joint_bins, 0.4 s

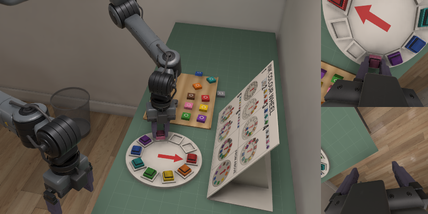R joints -14 -1 2 112 -1 -98 -2, 349 -258 957, 0 0 -100, 0 -100 0, 94. L joints -2 20 -25 88 -55 -69 29, 324 179 836, 0 0 -100, -77 -64 0, 31. Torso joints 643. Base. Camera 790 -589 1641, -41 68 -61, 85 53 2

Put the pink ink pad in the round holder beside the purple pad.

128 128 128 128 128 128 128 255 129 130 125 126 133 131 126 124 128 128 128 128
